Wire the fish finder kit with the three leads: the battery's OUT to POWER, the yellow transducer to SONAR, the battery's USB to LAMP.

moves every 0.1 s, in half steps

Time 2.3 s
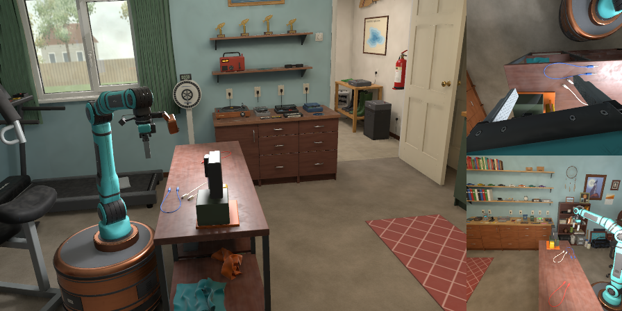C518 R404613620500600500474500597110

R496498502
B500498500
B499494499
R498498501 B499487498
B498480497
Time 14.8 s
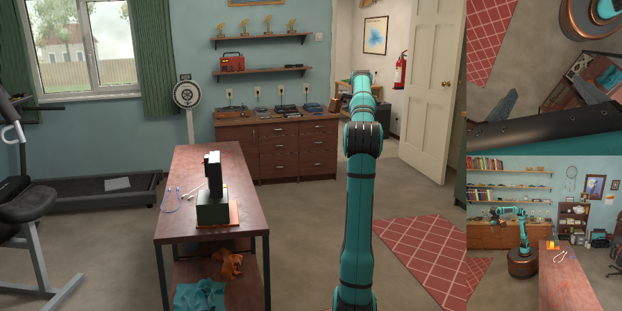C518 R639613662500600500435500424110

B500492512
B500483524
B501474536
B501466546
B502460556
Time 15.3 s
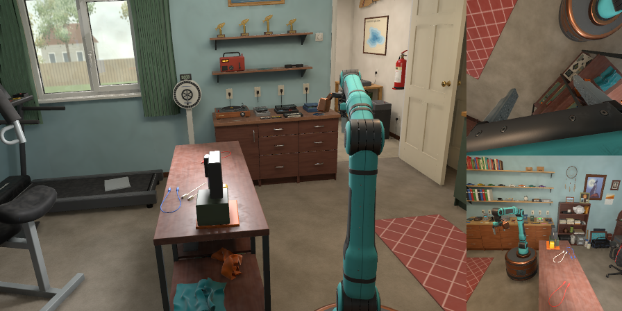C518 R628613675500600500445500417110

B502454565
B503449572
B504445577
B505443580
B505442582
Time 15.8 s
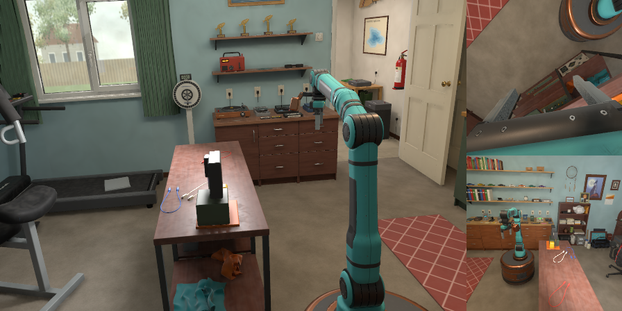C518 R597613698500600500469500405110

B504442582
B504444580
B503447576
B503450570
B503455563
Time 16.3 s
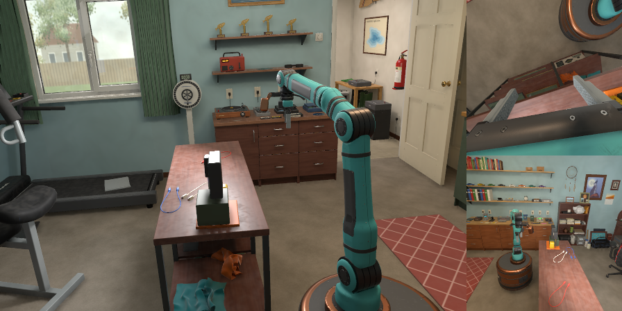C518 R561613712500600500496500400110

B502461554
B501469545
B501477534
B501485522
B500492510
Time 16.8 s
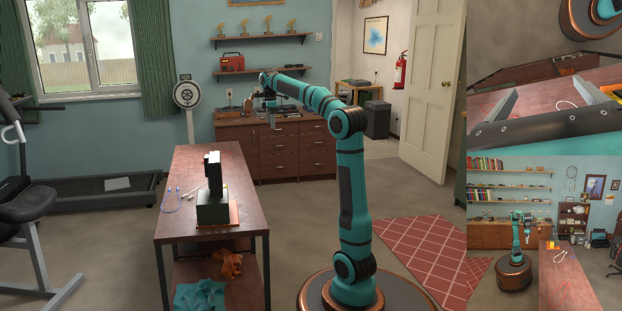C518 R542613715500600500509500400110

B498494502
B495489499
B492479499
B489468500
B486459500
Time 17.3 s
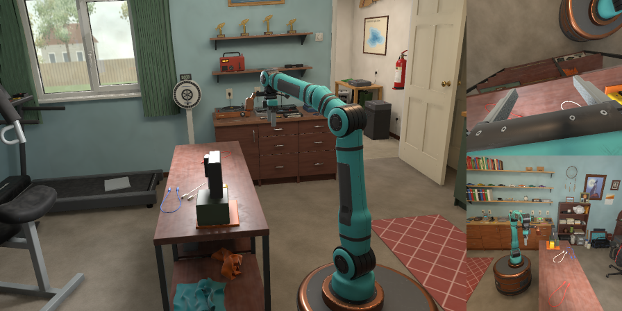C518 R545613726500600500509500400110

B483452500
B481446500
B479441500
B478436500
B476433500
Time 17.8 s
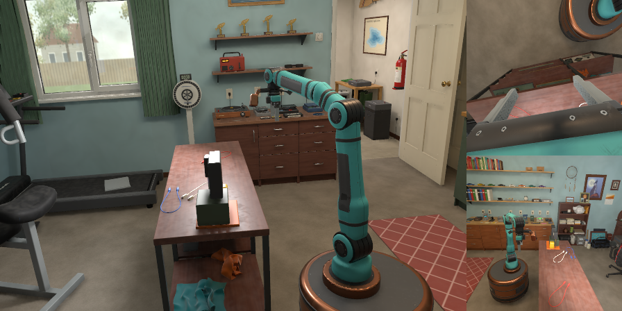C518 R553613756500600500509500400110

B476432500
B476433500
B477435500
B478438500
B480442500
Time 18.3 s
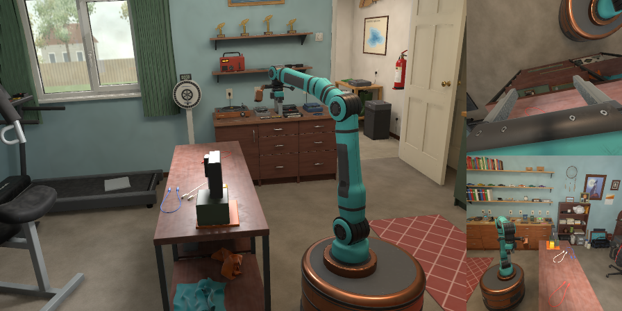C518 R562613791500600500509500400110

B482448500
B484456500
B487464500
B491473500
B494482500
